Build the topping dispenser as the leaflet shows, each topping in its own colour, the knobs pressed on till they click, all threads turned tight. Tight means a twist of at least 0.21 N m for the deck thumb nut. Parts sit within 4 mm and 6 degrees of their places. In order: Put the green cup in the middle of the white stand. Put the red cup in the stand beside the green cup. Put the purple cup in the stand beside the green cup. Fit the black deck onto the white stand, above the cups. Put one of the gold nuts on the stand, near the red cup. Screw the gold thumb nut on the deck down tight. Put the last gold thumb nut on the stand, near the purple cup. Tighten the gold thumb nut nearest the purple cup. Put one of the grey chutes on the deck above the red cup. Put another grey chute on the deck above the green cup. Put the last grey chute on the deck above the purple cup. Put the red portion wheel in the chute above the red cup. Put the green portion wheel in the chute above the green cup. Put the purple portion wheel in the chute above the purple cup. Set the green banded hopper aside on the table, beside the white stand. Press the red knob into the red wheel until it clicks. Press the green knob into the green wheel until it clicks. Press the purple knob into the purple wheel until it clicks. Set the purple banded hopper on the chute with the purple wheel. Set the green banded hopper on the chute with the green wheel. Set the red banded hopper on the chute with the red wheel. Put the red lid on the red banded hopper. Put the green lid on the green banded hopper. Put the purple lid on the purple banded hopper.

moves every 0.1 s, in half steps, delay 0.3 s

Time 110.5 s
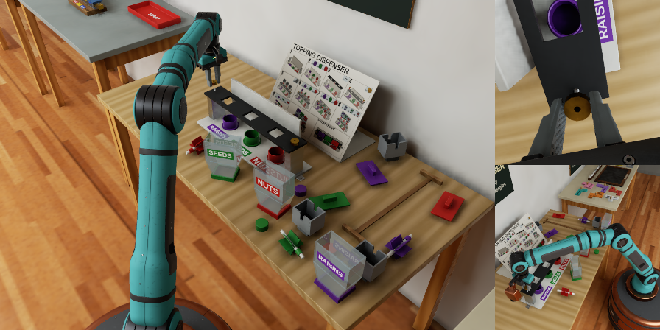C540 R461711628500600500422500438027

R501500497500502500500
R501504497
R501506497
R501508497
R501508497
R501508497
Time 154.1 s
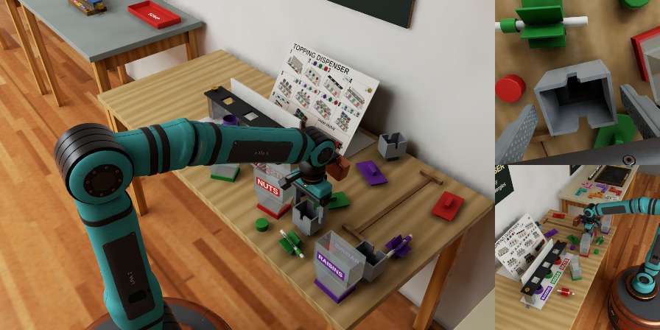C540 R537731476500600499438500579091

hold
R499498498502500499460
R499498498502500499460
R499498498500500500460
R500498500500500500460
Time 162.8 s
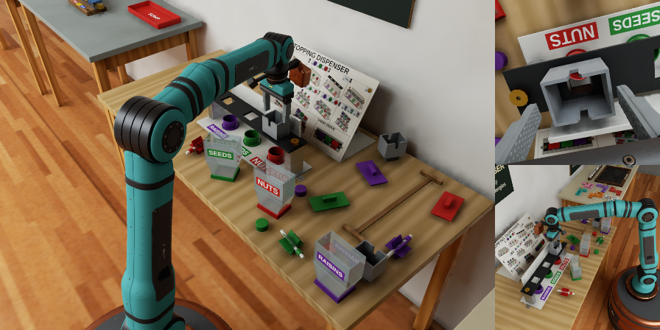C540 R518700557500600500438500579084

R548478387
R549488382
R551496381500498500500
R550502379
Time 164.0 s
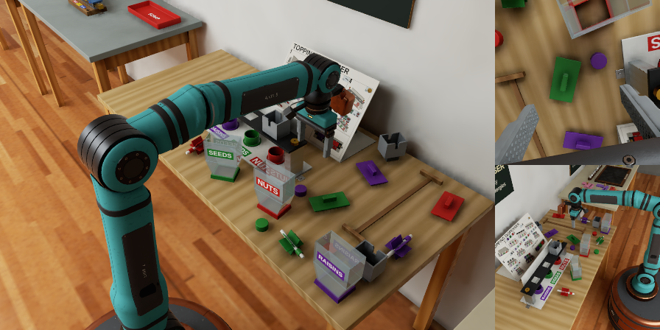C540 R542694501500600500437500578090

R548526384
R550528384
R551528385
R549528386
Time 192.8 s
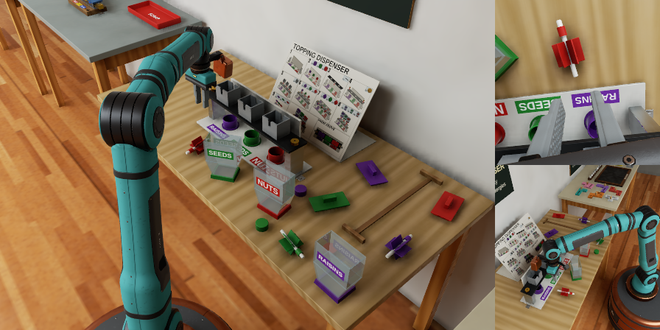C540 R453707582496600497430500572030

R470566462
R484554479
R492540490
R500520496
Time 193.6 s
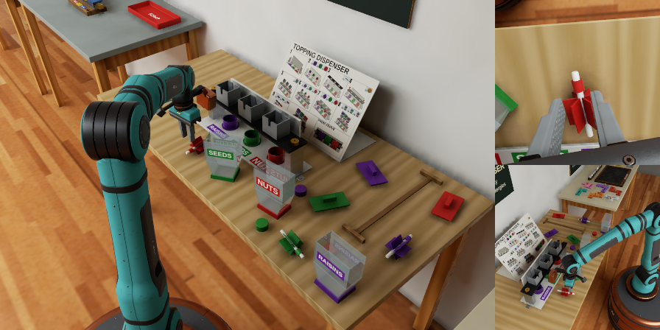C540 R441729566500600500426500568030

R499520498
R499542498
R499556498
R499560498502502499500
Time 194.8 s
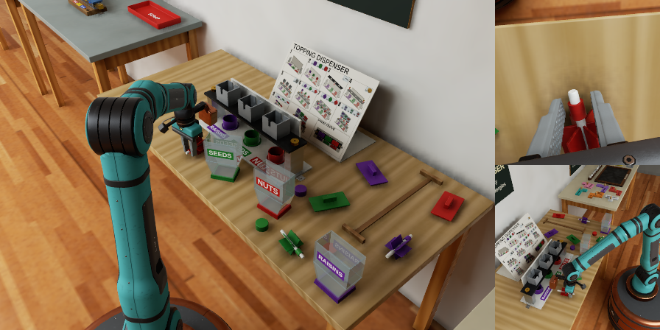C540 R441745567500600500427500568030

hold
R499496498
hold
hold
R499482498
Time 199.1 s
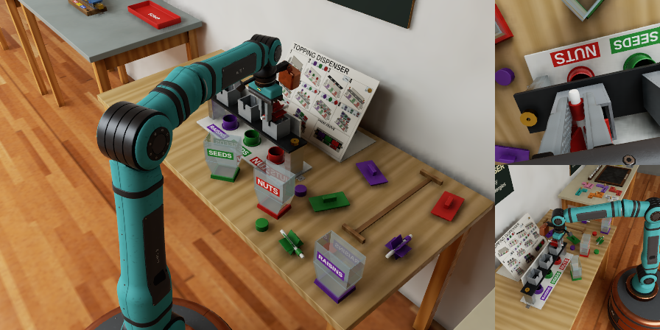C540 R509700551501600500438501579015

R499510498
R501512497
R500510496
R501510497
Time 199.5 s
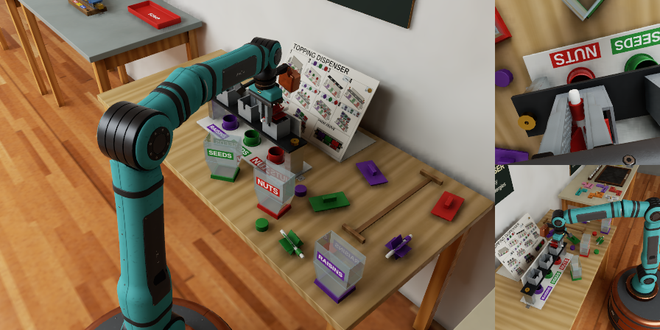C540 R509702551501600500438501579015

R499510498
R499510498
R499510498
R498510496
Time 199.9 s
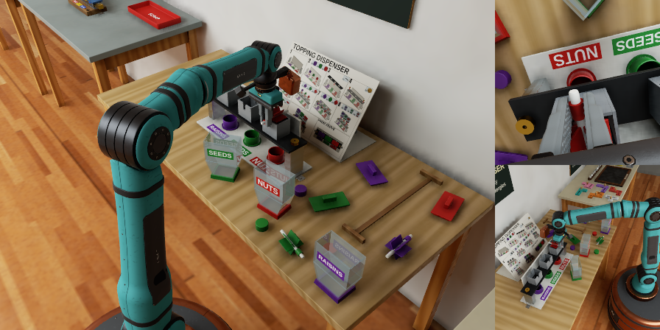C540 R509705551501600500438500579015

R501510497
R501510497
R501510497
R498512496
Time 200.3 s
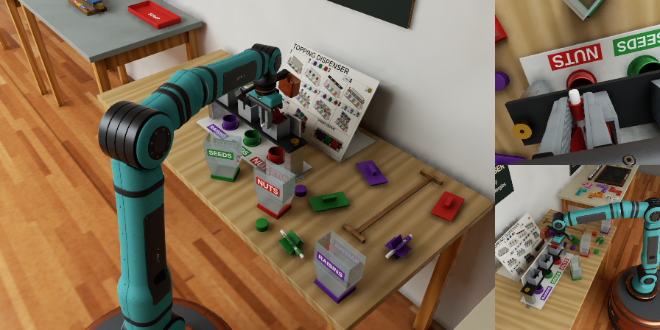C540 R509707551501600500438501579015

R498510496
R499508498
hold
hold
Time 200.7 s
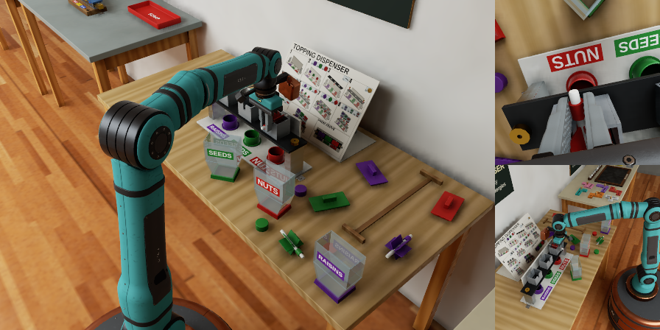C540 R509710551501600500438501579015

R499498498
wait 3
R501498497500500500511
hold
hold
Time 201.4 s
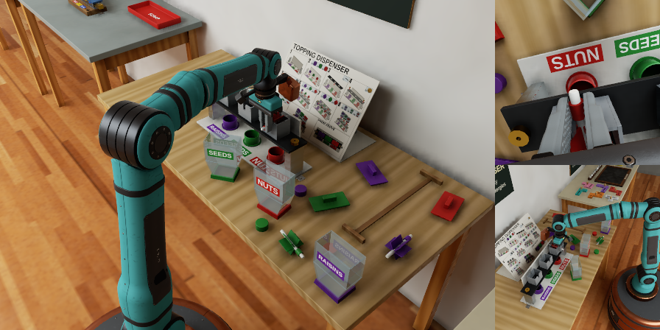C540 R509710551501600500438501579015

hold
hold
hold
R499482498
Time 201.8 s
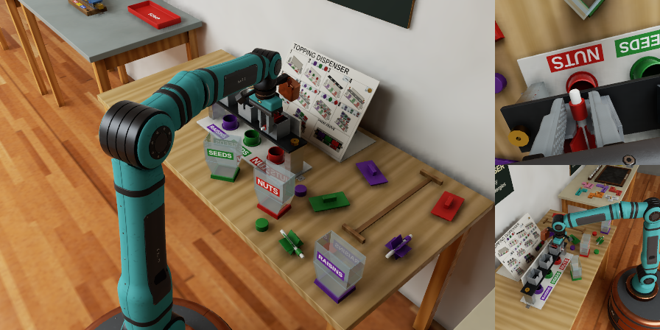C540 R509710551501600500438501579026

R501462497
R501434497
R501410493500498500500
R502392478501490497500
R506386458501480497500
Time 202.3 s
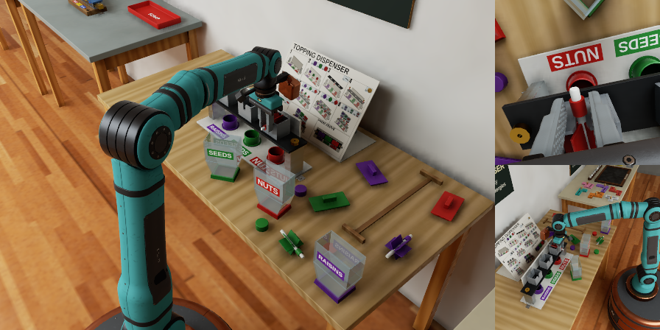C540 R509708551501600500438501579026

R512400427502470495500
R519424401503462494500
R520458382502456492500
R522486374502454492500
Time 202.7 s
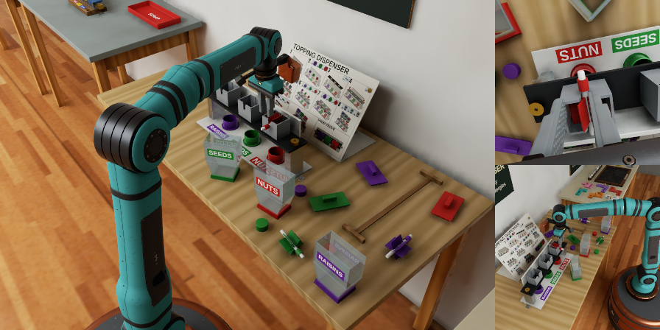C540 R509691548502600500434501575026

R524512373500454491500
R524528373500454491500
R524538373500454491500
R522544374499454489500
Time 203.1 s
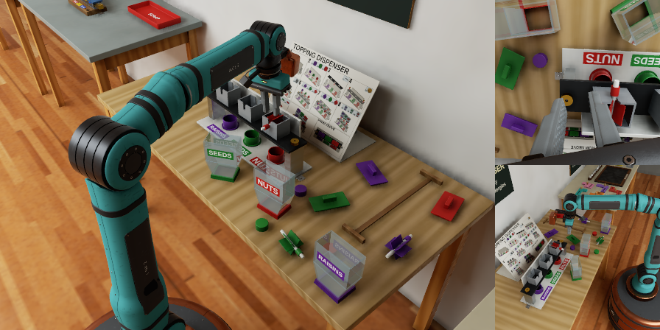C540 R513681529506600503417503556026

R521548377499454489500
R520550379499454489500
R521552381496454489500
R521552381496456489500
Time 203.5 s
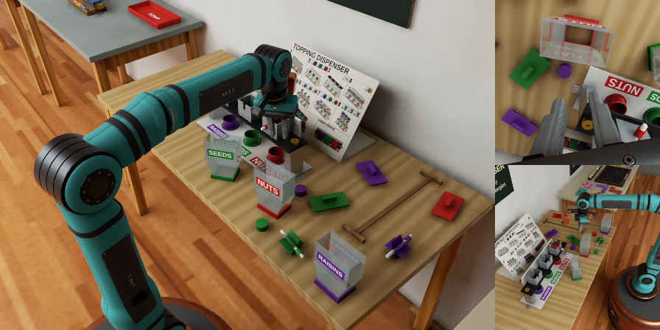C540 R517688506510599506405508530026

R521554381496456489500
R521556381496456489500
R522560383495454487500
R522562385493456488500
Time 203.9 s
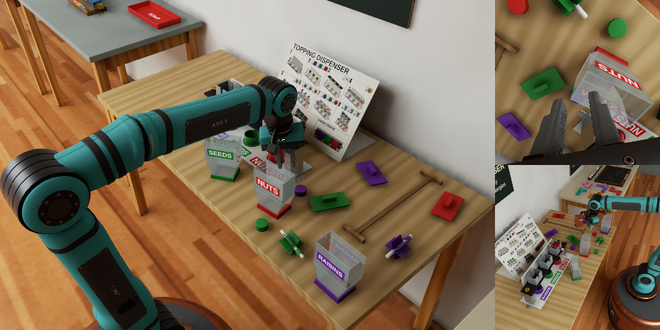C540 R522698485515599508401515502026

R520570395493458488500
R517576406494462489500
R513580429495472491500
R508576452496482493500
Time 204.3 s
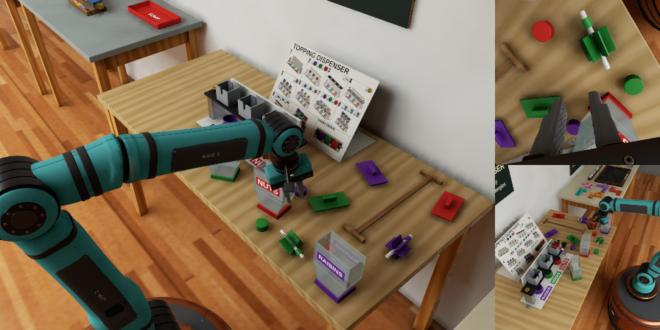C540 R526709464519598511406522474026

R504564477
R501546490499496498500
R501524497
R499510498
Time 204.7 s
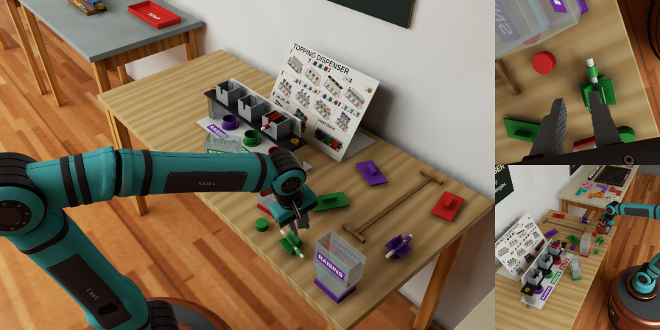C540 R528723450522597513414526456026

hold
hold
hold
hold
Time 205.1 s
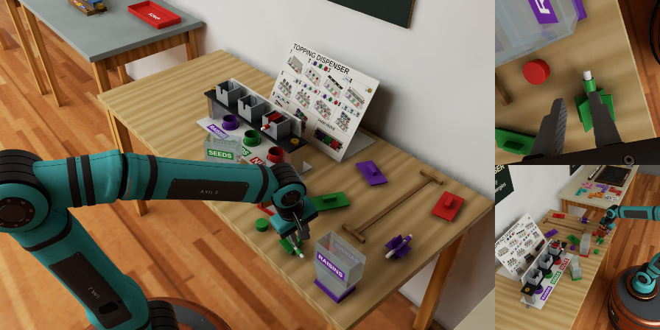C540 R529729449523597513415526454026

hold
R498498501
hold
R498500501
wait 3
R497506499
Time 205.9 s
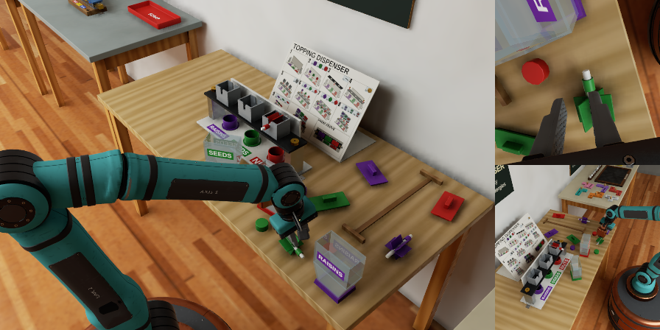C540 R529729449523597513415526454026

R497520499
R499540498
R502556499
R500560500
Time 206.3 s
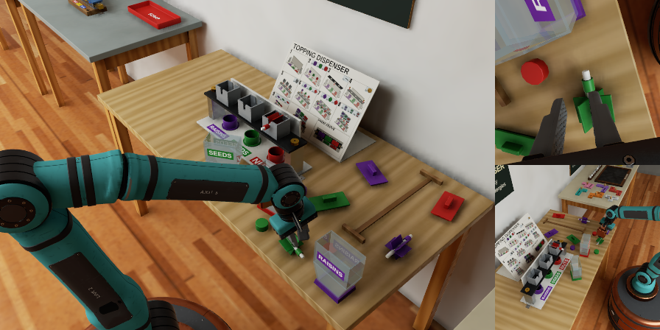C540 R528730449523597513415526454026

R499556498
R497538499
R499524498
hold
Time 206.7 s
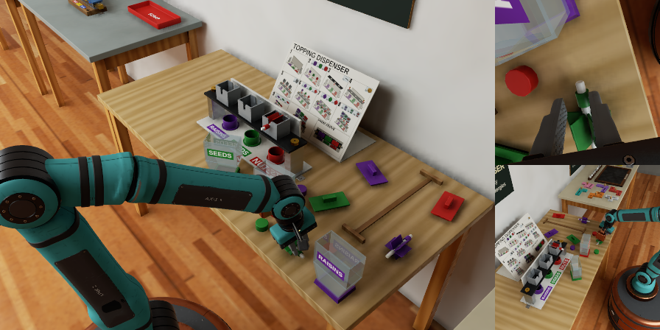C540 R529740449523597513415526454026

hold
R497498499
R497498499500500500474
hold
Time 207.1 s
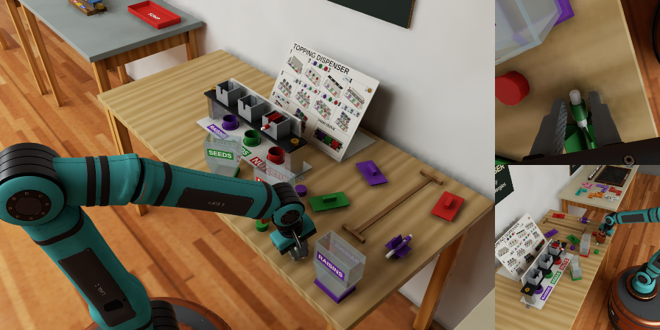C540 R529745449523597513415526454026

hold
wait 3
R497484499
R497466499
R493438504
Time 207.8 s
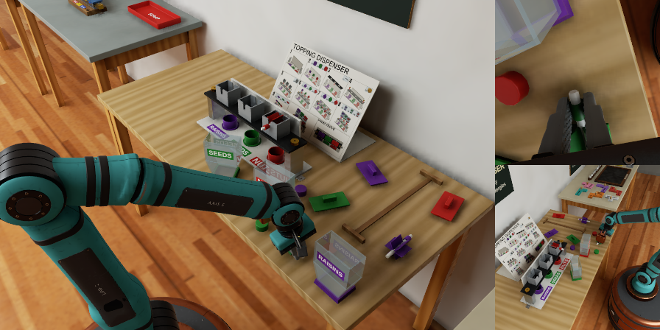C540 R529745449523597513415526454015

R487418509
R471404523
R456398536
R441402551500504500500
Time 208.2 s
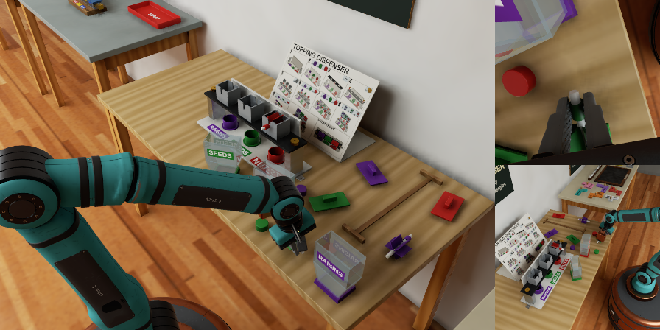C540 R528738449523597513415526454015

R432408560501510502500
R427416567500520504500
R426424573501528506500
R426430582501534506500
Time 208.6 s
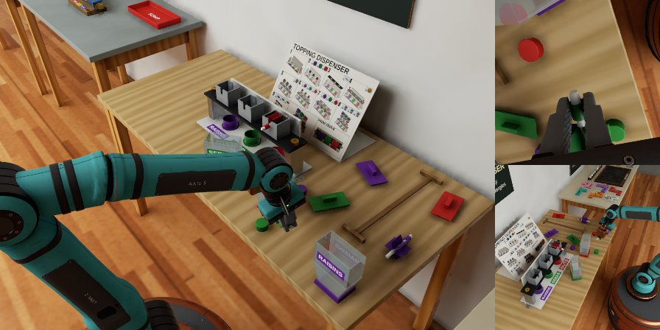C540 R520720456523597512414526455015

R429436587501538506500
R433440594500540504500
R441444601500540504500
R450448608500540504500
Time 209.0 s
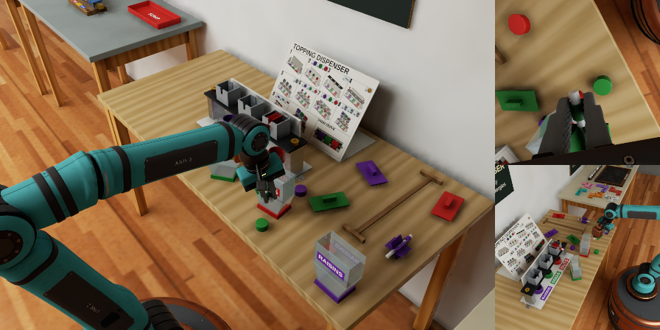C540 R507707469522597507407523471015

R457454613500540504500
R467458619499542503500
R475462621499542503500
R481468624501542502500
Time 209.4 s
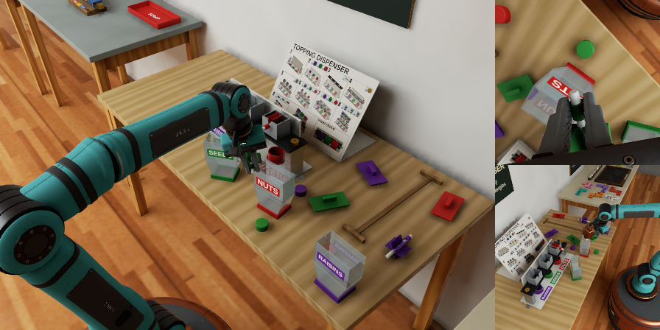C540 R498698485521598502403522492015

R486472624500540500500
R490476624500540500500
R493478625499540498500
R493482625499540498500
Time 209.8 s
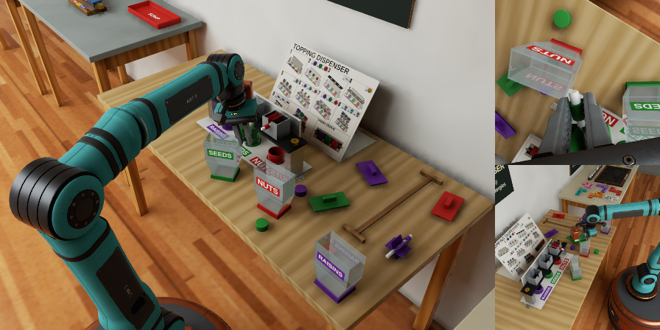C540 R493690509520598496404520520015

R493484625499540498500
R493488625499540498500
R493490625498540496500
R490494624498540496500
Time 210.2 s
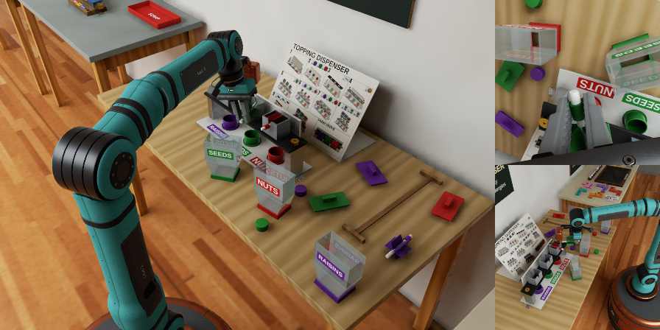C540 R491687532519598490413521544015

R488498623498540496500
R489506618498536496500
R489514609498530496500
R491528587498520496500
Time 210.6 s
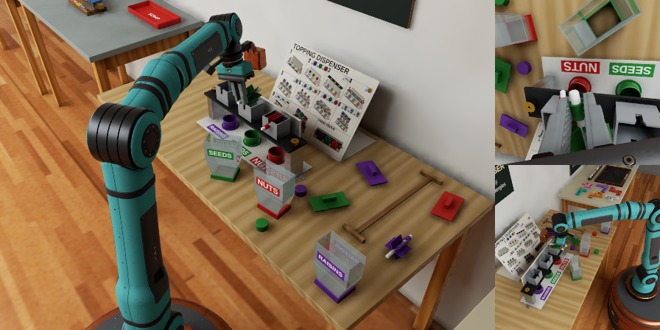C540 R490686555517597484427524564015

R493536561499512498500
R497538531
R500534512502502499500
R500520500
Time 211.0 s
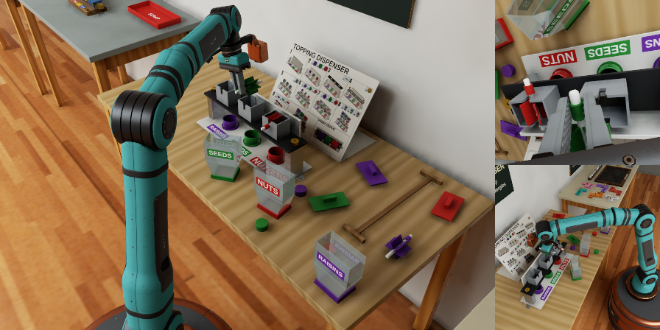C540 R488689574516597479440526575015

hold
hold
hold
hold
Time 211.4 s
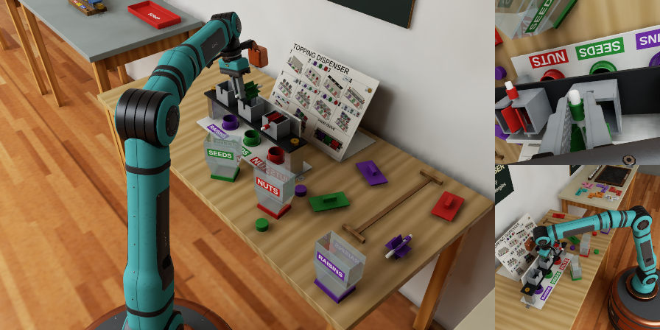C540 R488695577516597479441526576015

hold
R500496496
hold
hold
R500496496
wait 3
R498502496500502500500
R498506496
R498510496
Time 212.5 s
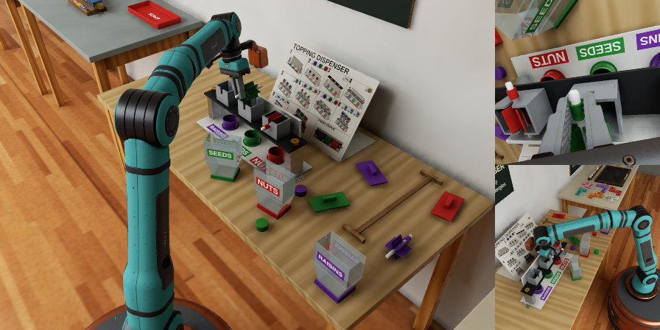C540 R488695576516597479441526576015

R500510496
R500510496
R501510497
R499510498
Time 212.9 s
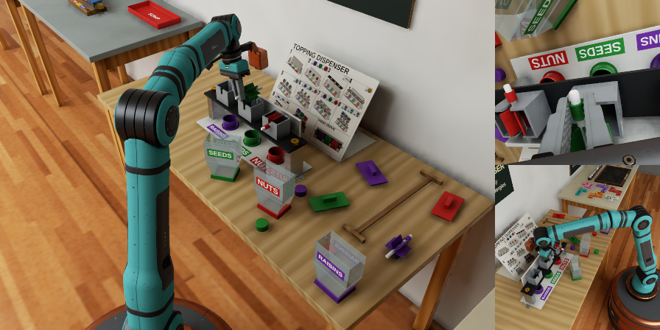C540 R488697576516597479441526577015

R499510498
R499510498
R501508497
R501508497
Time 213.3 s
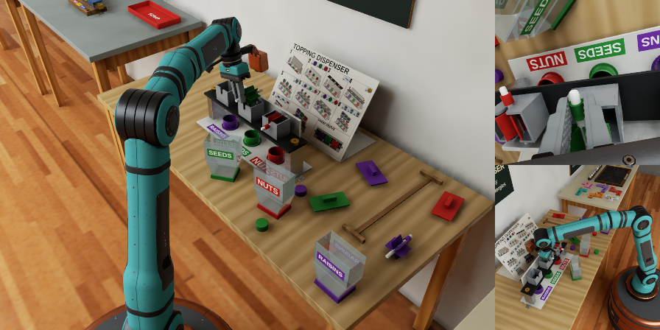C540 R488699576516596479441526577015

R500510496
R498510496
R498510496
R499510498
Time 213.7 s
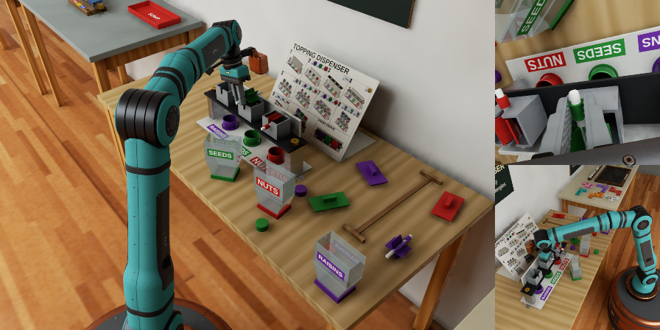C540 R488701576516597479441526577015

R499510498
R499510498
R501510497
R501510497
